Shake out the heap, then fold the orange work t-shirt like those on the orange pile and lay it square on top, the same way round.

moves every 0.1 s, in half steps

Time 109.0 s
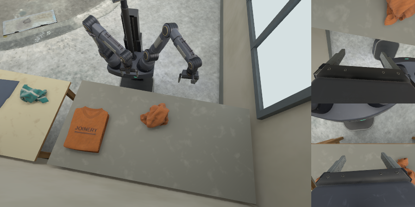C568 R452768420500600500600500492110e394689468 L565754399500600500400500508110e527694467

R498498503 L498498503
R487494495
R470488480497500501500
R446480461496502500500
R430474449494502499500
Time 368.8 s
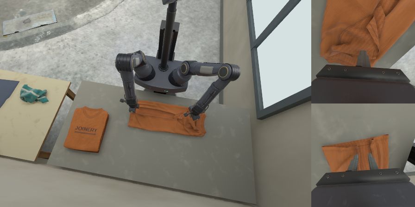C568 R462805360501600507516493598029e460672379 L582804342500600503469497595000e604676369

L506498415496480500500
L505500413494480499500
R499498502 L503508409496486500500
L505518410
L505536424500498500500
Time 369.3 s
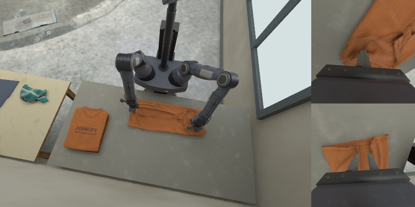C568 R462805360501600507516493598029e460671379 L583806319500600500457500590000e605684361

L504550442
L501552470
L501542491
L500524500
L499508502
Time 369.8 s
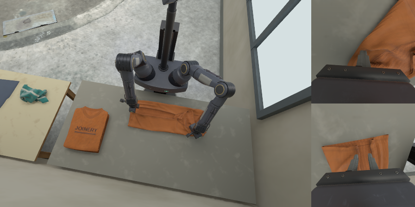C568 R462805360501600507516493598029e460671379 L584817311500600501456499590000e604695353

L499498502498500499500
hold
hold
L507498509
L515498514
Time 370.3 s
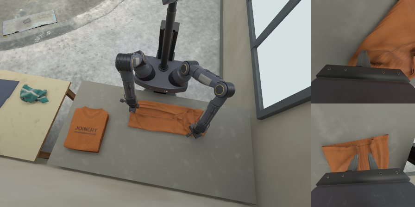C568 R462805360501600507516493598029e460671379 L584817311500600500456500590000e604694353

L527498521
L532498524
L534498525
L534498525
L533498527
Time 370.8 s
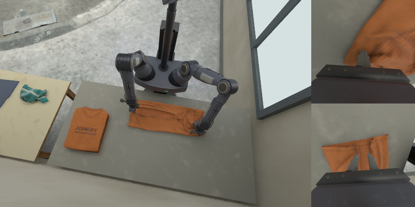C568 R462805360501600507516493598029e460671379 L592817317500600500456500590000e608692357

L535498528
L535498528
L536498526
L536500526
L532496524
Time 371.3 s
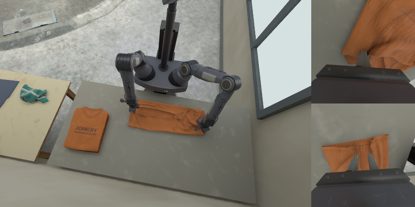C568 R462805360501600507516493598029e460671379 L602817323500600500456500590000e614691362

L526484522
L520472517
L515464514
L513462513
L510468511
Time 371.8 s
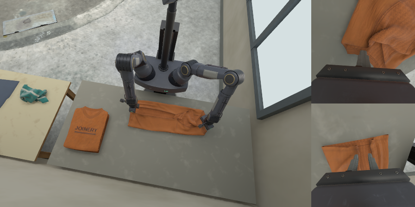C568 R462805360501600507516493598029e460672379 L607810327500600500456500590000e616685369

L507478509
L502488504
hold
hold
hold
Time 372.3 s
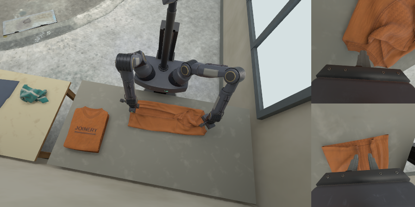C568 R462805359501600507516493598029e460672379 L608807328500600500456500590000e616684371

L481492505
L461484507
L439480508
L426482507500502500500
L419486508e469488486
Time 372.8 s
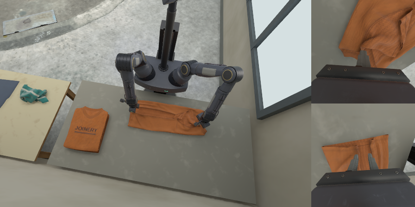C568 R462805360501600507516493598029e460672379 L595804329500600500457500590000e611680370

L419490510
L418498512
L417504511
L416514513
L417522514
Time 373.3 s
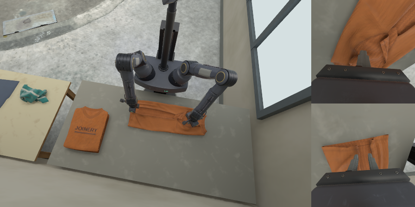C568 R462805360501600507516493598029e460672379 L574806331500600500457500590000e600679363

L431532515
L451540513
L473542510
L489538507
L497522505
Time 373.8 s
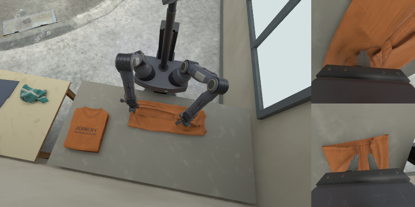C568 R462805360501600507516493598029e460671379 L565816334500600500457500590000e590684354

L499508502
hold
hold
L494498510
L488498521
L479498532
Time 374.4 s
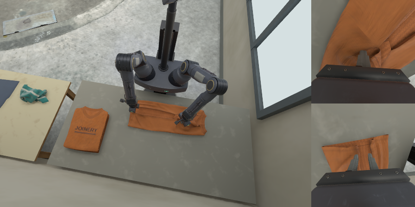C568 R462805360501600507516493598029e460671379 L564816335500600500457500590000e587685353

L475498539
L473498542
L473498542
L471500541
L471500541
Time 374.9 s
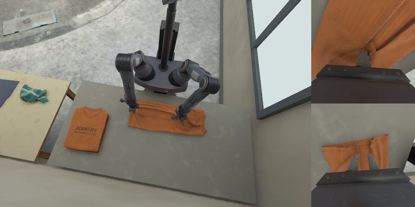C568 R462805360501600507516493598029e460671379 L557816345500600500457500590000e575681353

L471500541499500502500
L472498539
L476490537
L479482532
L486470524
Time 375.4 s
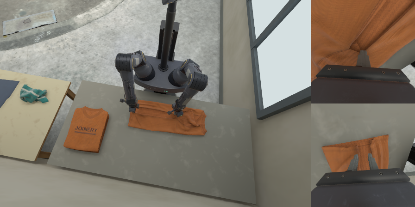C568 R462805360501600507516493598029e460672379 L550814354499600499457500590000e559678356

L487460518e540470523
L490456517e555470525
L491456515e549474527
L492464514e538480522
L493474508e523486516
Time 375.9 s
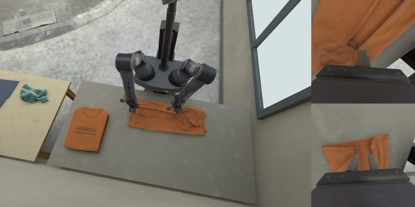C568 R462805360501600507516493598029e460671379 L547804357499600499457500590000e569670363

L497488505e512496507
Le506500501
hold
hold
hold
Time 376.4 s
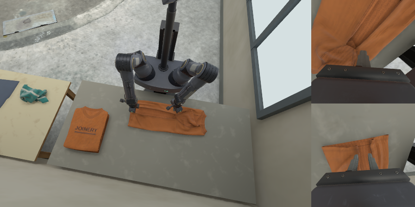C568 R462805360501600507516493598029e460671379 L547802358499600500457500590000e571669364

B499504503
B496515512
B492530524
B488544535
B486553542
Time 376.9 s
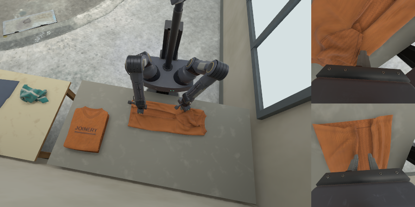C568 R482805357501600507508493599029e475671377 L567802361500600500450500587000e586669369

B484556545
B485553542
B488544535
B492532526
B496515513
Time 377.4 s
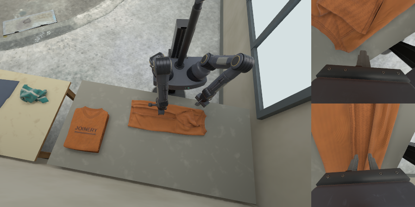C568 R517805356499600507496493600029e509672374 L601802371499600499440500580000e621669382

hold
hold
hold
hold
hold
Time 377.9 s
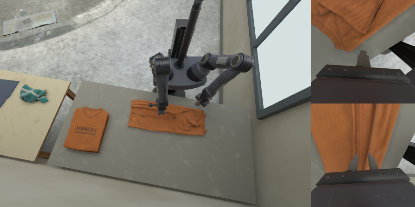C568 R517805356499600507496493600029e510672374 L600802371499600499440500580000e622669382

hold
hold
R486496496500494500510 L477496500500498500540
R469494489498488499500 L451492496500496500500
R450492482498480499500 L421488493500492500500
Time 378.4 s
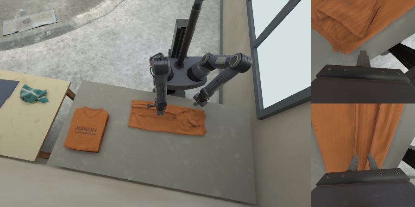C568 R513804354499600507490493599029e508671374 L593801370499600500438500579000e619669382

R443490478498476499500 L406488491500490500500
R440490476498474499500 L399488494500490500500
R440490476498474499500 L395488496500490500500
R442492477497474498500 L396490499500490500500
R445492479497474498500 L396492499500490500500
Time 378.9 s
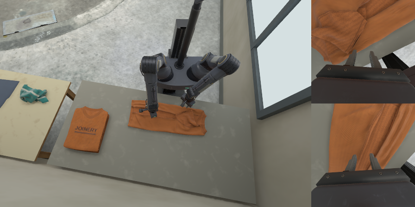C568 R497802347500600505467495594039e494672376 L567799368500600500431500573040e603670380

R447494480497474501500 L401494502500490500500
R448496481497474501500 L401494502500490500500
R448496481498474499500 L403494503499490502500
R450496482498474499500 L402496505499490502500
R451496480498472499500 L401498506502490501500
